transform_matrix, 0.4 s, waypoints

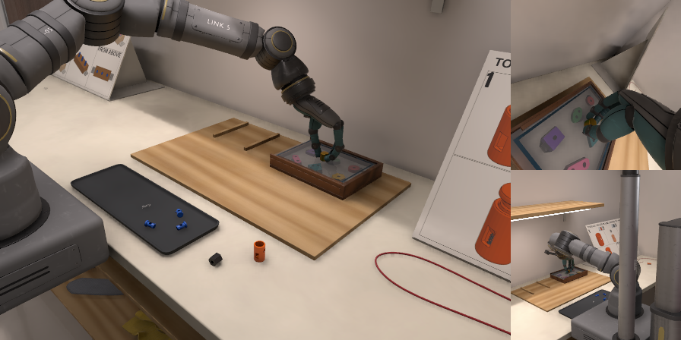R 587 -182 806, 2 -2 -100, 11 -99 3, 9, tips 13 28 105, 20 49 106, 6 50 105. Base. Camera -45 -607 1165, 64 61 -47, 70 -72 1
matrix: 0.993 0.114 0.022 0.587 0.114 -0.993 -0.023 -0.182 0.019 0.025 -0.999 0.806; gripper: 0.009; thumb: 0.013 0.028 0.105; index: 0.020 0.049 0.106; middle: 0.006 0.050 0.105
base: 0.000 0.000 0.000

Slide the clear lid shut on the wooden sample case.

matrix: 0.993 0.114 0.022 0.587 0.114 -0.993 -0.023 -0.181 0.019 0.025 -0.999 0.807; gripper: 0.016; thumb: 0.013 0.024 0.105; index: 0.021 0.052 0.106; middle: 0.006 0.054 0.105
